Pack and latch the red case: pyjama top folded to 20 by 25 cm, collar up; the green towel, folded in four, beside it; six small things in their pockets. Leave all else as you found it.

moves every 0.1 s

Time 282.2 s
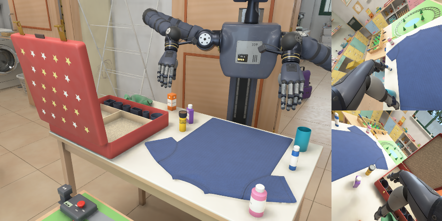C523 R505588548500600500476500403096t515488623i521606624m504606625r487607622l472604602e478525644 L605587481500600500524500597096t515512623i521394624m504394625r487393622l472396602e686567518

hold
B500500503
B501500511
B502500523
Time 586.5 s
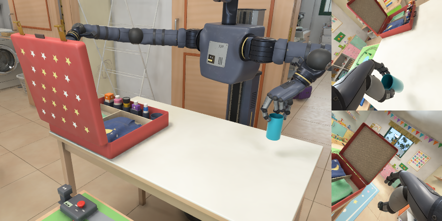C523 R379568566488587452478451416057t515511625i523582625m507583625r490541566l479539559e456550645 L591594462500600500599500511041t515483624i524427625m506425625r490458556l478458551e678554509

L461496505500497500500
L461496507499497501500
L462497510499497501500
L463497512500497500500
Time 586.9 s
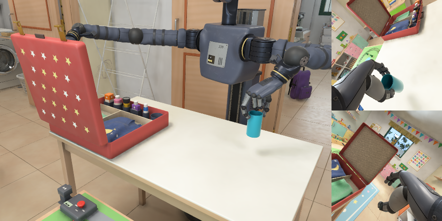C523 R379568566488587452478451416057t515511625i523582625m507583625r490541566l479539559e456550645 L574593465500600500599500515041t515483624i524427625m506425625r490458556l478458551e671553497

L464497515500497500500
L465497517500497500500
L466498520500497500500
L467498522500498501500
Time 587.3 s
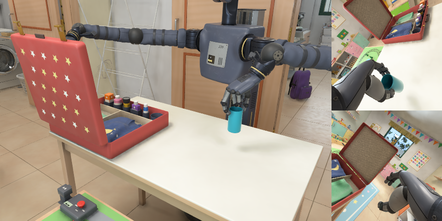C523 R379568566488587452478451416057t515511625i523582625m507583625r490541566l479539559e456550645 L559592472501600500598499520041t515483624i524427625m506425625r490458556l478458551e661552486

L468497523
L469497524500499500500
L469498524500498500500
L469498524
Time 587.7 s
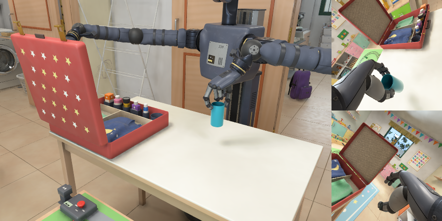C523 R379568566488587452478451416057t515511625i523582625m507583625r490541566l479539559e456550645 L546591481500600500598500521041t515483624i524427625m506425625r490458556l478458551e647553477

L468498524
Re501500500 L468498524500499500500e458497482
L469498524
L469498524499499501500
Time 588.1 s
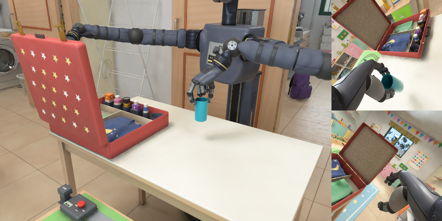C523 R378568566488587452478451416057t515511625i523582625m507583625r490541566l479539559e456550645 L531590493500600500597500523041t515483624i524427625m506425625r490458556l478458551e629552469

L468499524500499501500
L468499523500499500500
L469498523500499500500
L469498524500499500500
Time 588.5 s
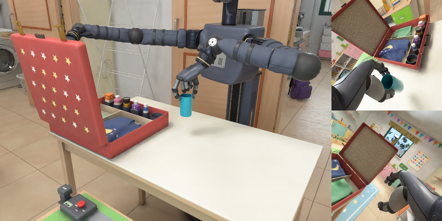C523 R378568566488587452478451416057t515511625i523582625m507583625r490541566l479539559e456550645 L517589503500600500597500524041t515483624i524427625m506425625r490458556l478458551e608552465

L468499524e453495502
L468499524500499500500e454493505
L469500524500499501500
L470502525500499501500
